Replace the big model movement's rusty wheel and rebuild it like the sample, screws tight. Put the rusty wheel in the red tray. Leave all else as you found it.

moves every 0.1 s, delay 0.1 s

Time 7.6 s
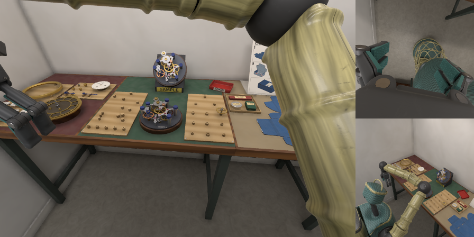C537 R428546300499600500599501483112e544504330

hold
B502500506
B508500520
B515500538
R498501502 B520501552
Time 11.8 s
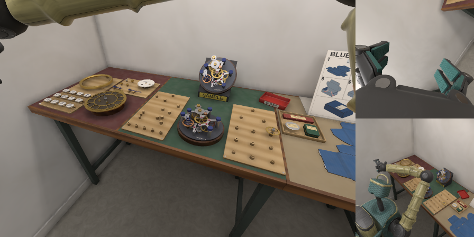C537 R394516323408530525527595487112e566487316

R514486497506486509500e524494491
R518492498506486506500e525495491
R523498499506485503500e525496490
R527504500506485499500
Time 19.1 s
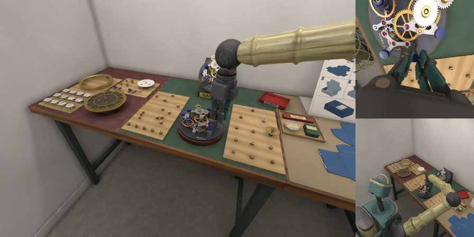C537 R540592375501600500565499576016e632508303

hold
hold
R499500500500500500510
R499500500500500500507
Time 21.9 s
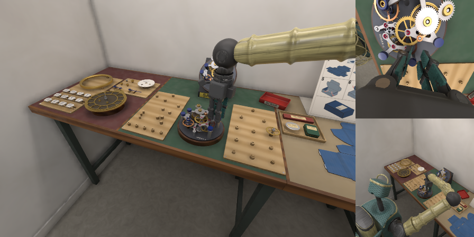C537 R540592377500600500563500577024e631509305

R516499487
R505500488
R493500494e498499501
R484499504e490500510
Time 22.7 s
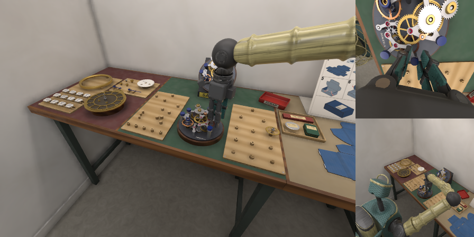C537 R537592377501600500563499577024e630508304

R504500505
R515500495e515505492
R520500488e520505486
R522500486
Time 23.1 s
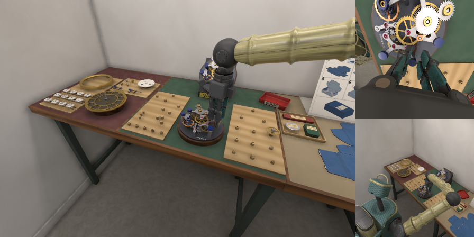C537 R540592377500600500563500577024e631509305

R516500487
R505500489
R493500494
R484499504
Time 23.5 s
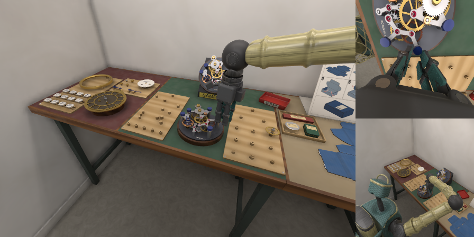C537 R544592372500600500563500577024e636509299

R479499511e483499516
R477499513e483501518
R482499513
R492500511
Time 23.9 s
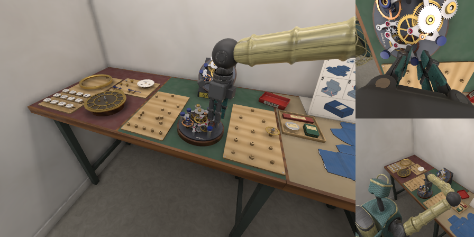C537 R537592377501600500563499577024e630508304

R504500506
R515500496
R520499488e519504485
R521499486
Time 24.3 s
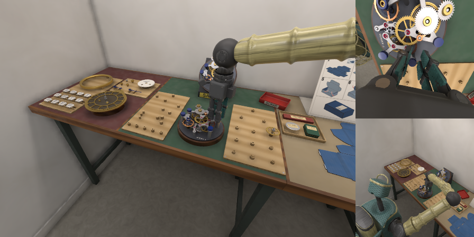C537 R540592377500600500563500577024e631508305

R515500487
R504500489
R493500494
R484499504
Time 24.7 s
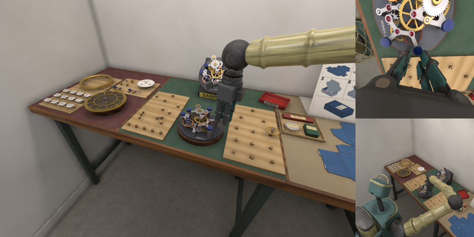C537 R544591372500600500563500577023e636509299

R479499511e484499516
R478499513
R484500512
R494500510
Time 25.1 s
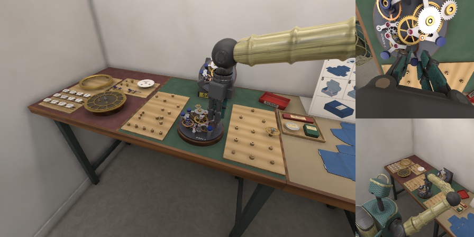C537 R537592377501600500563499577024e629508306

R505499505
R513499494
R513499489
R507500492
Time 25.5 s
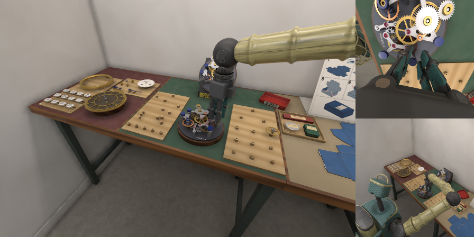C537 R540591376500600500563500578023e632508303

R500500496500500500489
Re501503501
hold
hold
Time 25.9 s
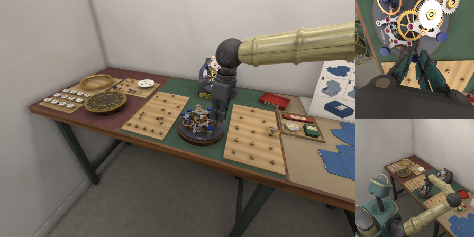C537 R540591375500600500563500577017e633509303

R499499500
R499497500500500500494
hold
R500498500
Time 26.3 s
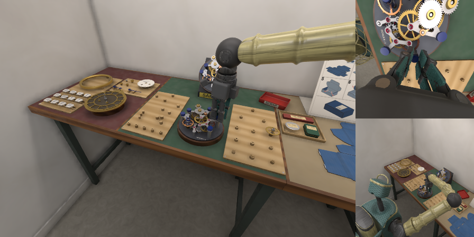C537 R540591375500600500563500577017e633508303

R500499500
hold
hold
R499492500
R496485500500499500500
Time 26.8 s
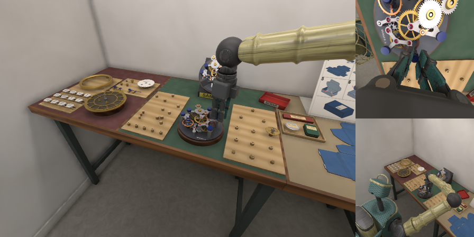C537 R540590375500600500563500577017e633508303

R480484498500497500500
R463489497500494500500e477492514
R448495497500492499500e467493522
R440499496500491500500e460494526
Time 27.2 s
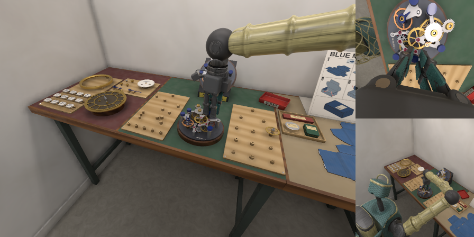C537 R529584374500600500558500581017e627505305

R437500495500490500500e456494526
R436500495500490501500e455496525
R436502495500490501500e454498524
R439505495500491501500e454500523
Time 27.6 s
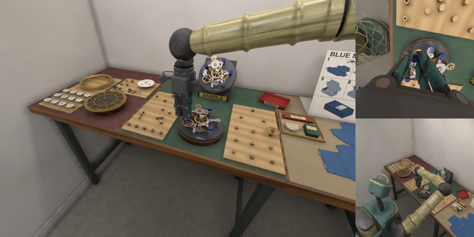C537 R502584372501600500546500589017e608502316

R450515496500493501500e462506521
R466526497500495501500e473511518
R484527499500497501500e486511513
R495521499e496508507
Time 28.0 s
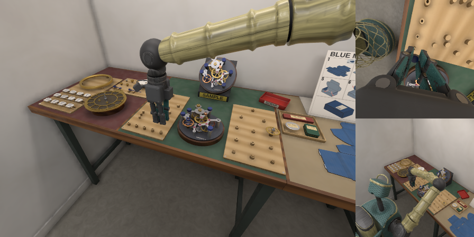C537 R483592370501600499537500593017e591504325

R500511499e500504503
R500503500501500500500e501501501
hold
hold
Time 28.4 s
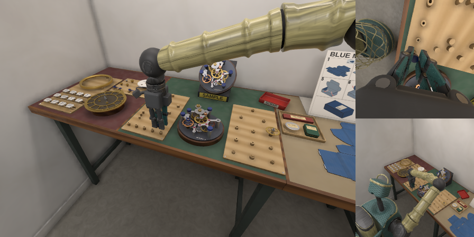C537 R482597370500600500536500593017e589506327

hold
R501502500
R501504499
R500506499
R500506499
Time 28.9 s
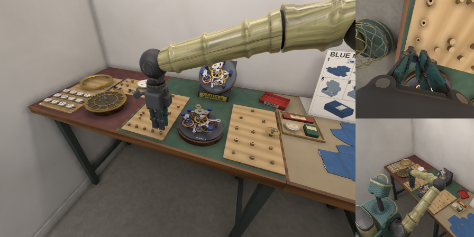C537 R482598370500600500536500593017e589507327

R500506499
R500505499
R500505499
R500505500
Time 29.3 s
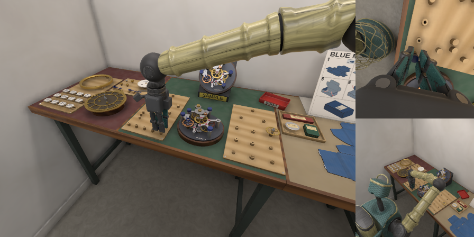C537 R482600370500600500536500593017e589507328

R500506500
R499506500
R499505500
R500503500
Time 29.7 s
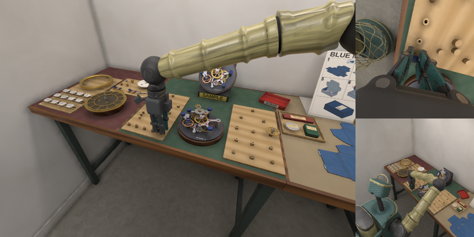C537 R482603370500600500536500593017e589508328

R500500500
hold
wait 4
R500500500500500500510
R500500500500500500507
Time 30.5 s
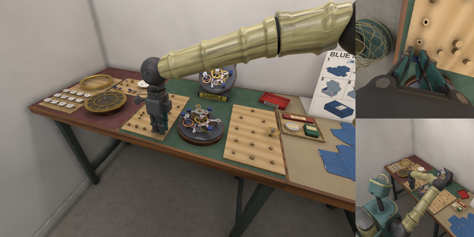C537 R482603370500600500536500593019e588508329

hold
hold
R500499500
R500494500
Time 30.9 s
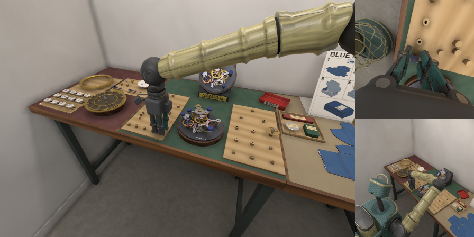C537 R482603370500600500536500593024e588508329

R500486500
R501475499
R503466499500503500500e506487489
R519468496500514500500e517484482
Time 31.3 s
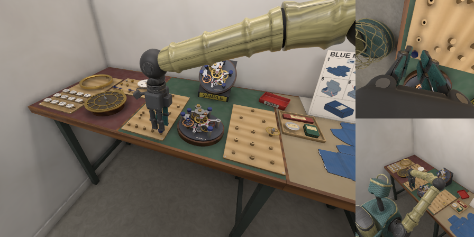C537 R483593370500600500538500593024e590504325

R538477493500527500500e529479472
R552487490500535500500e536479466
R556495489500538500500e538481465
R556500489500539500500e536483464
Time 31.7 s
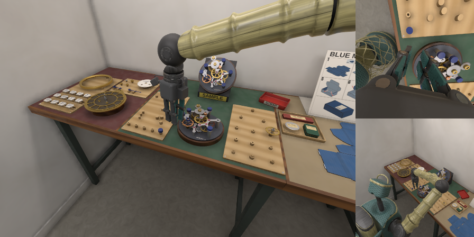C537 R500587367500600500571500570024e600497316

R556500489500538499500e533484463
R550499490500534499500e528488466
R541499492500529499500e522490471
R528502494499520499500
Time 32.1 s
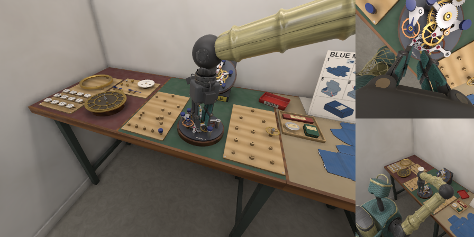C537 R525587362500600501598500518024e618490297

R517505497499512499500
R508504499500506499500
hold
R500500500500500500500
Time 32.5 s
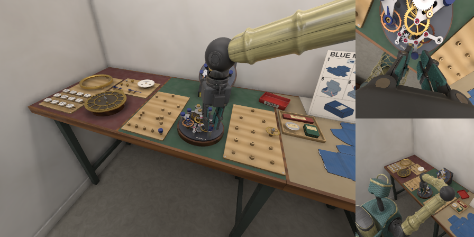C537 R530588361500600500600500506024e620489294

R499500500
hold
R499503500
R499506500
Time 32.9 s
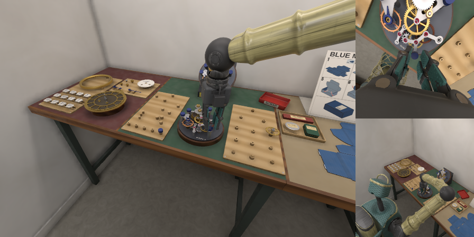C537 R530589361500600500600500507024e620489294

R500508500
R500508499
R500506499
R500503500500500500477
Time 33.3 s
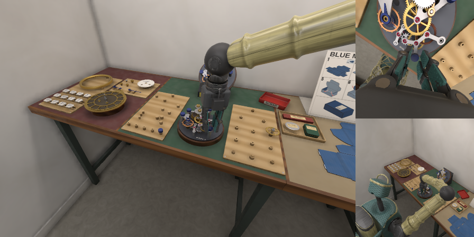C537 R530592361500600500600500507024e619489295

hold
hold
hold
R499499500500497500500
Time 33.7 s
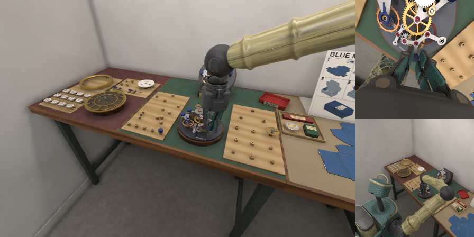C537 R530592361500600500600500507016e619489295

R499499500500479500500e510513506
R499499500500458500500
R499500500499447501500e520527513
R499500500499447501510
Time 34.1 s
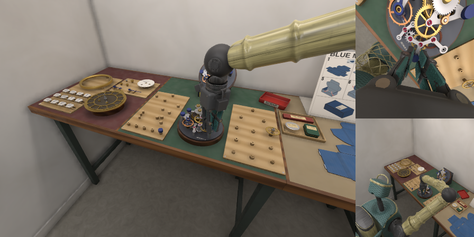C537 R530592361501600500589499546016e623494297

R499500500499466501507e512518508
R499500500500487501500
hold
hold
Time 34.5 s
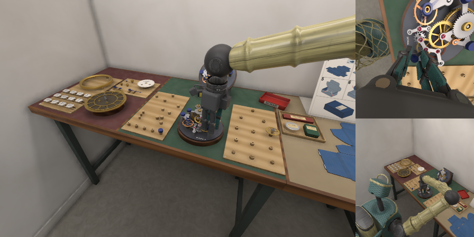C537 R530592361500600500563500578023e628501300

R498500497
R495500496
R489500502
R484500509
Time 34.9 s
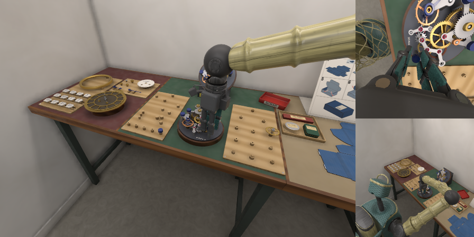C537 R528592361500600500563500578024e626501301

R488500512e490503511
R499500509e500506506
R511500500e509505496
R517499491e516502488
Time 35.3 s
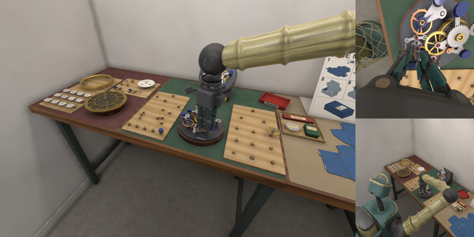C537 R527592364500600500563500578024e626502303

R521499487e519502484
R520499487e518501484
R511500487500500499500e509500489
R499500490
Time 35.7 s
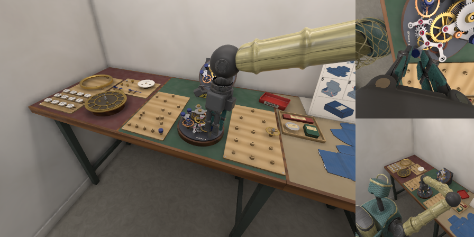C537 R534592359499600500563501578023e632503298

R488500499
R481499509
R478499512
R478499513e483501517
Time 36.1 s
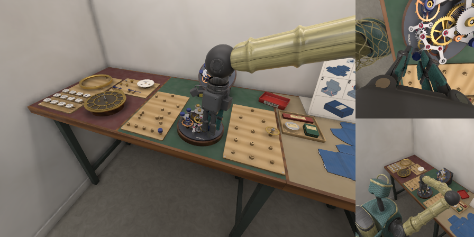C537 R529592360501600500563499577024e628501299

R488499512
R499499509
R510499500
R517500491
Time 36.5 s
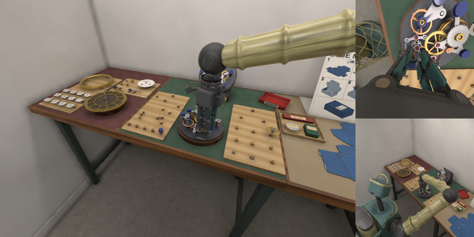C537 R527592365500600500563500578024e624501304

R521500487
R521500486e520503484
R511500487e512502490
R499500491e501498497
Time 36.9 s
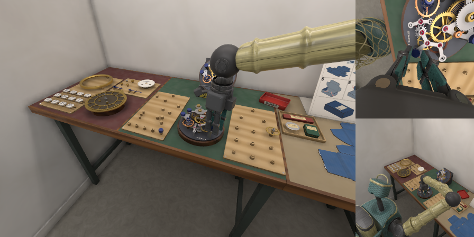C537 R534592358499600500563500578023e632502297

R488500499e490496506
R481499508e483497513
R478499512e480498517
R478499513e481499517
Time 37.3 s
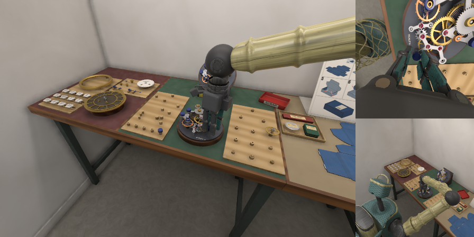C537 R528592361501600500563499577025e626501301

R488499512
R499500509
R510500500
R517500491
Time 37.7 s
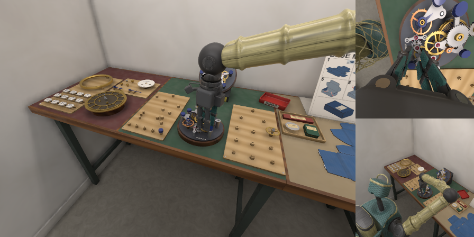C537 R527592364500600500563500578024e625501303

R521499487e521504484
R521500486
R511500487
R499500490
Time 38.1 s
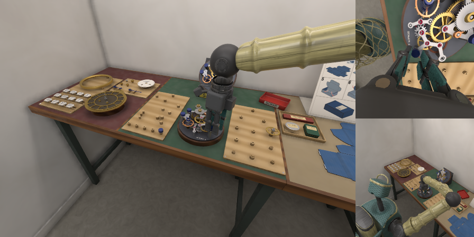C537 R534592358499600500563500578023e632502297

R488500499
R481500509
R478500512e481500518
R478500513e483502517
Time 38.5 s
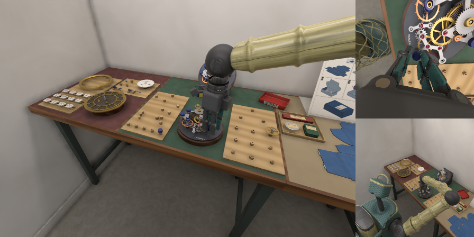C537 R529592360501600500563499577024e628500299

R488500512
R499500509
R510500501
R517500491
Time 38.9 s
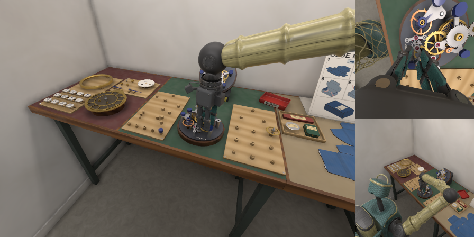C537 R527591365500600500563500578024e624501304

R521500487e521503484
R520500486e520504485
R510500488
R499500491
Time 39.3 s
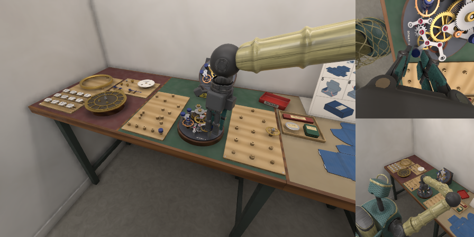C537 R534592358499600500563500578023e632502297

R488500499
R482499508
R478499512
R479499513e482501517
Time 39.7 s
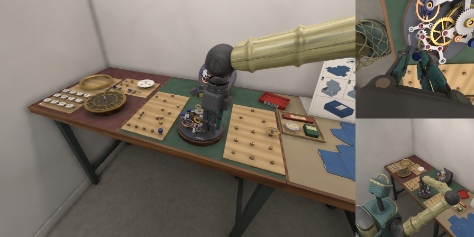C537 R529592360500600500563500578024e628501299

R489500511
R501500508
R510499499
R514499490
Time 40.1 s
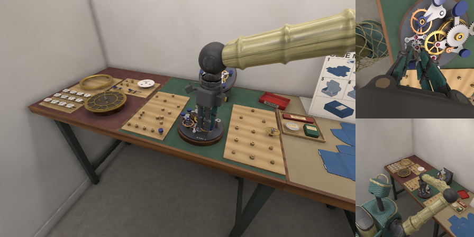C537 R527592364500600500563500578023e625501303

R510499490
R503500494500500500489
hold
hold
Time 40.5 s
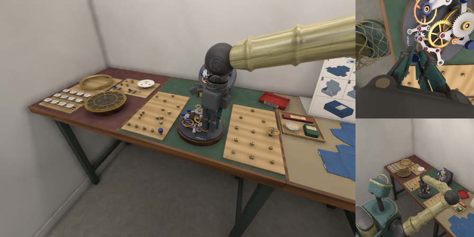C537 R530591361500600500563500578017e628501300

hold
R499500500500500500494
R499498500
R499497500
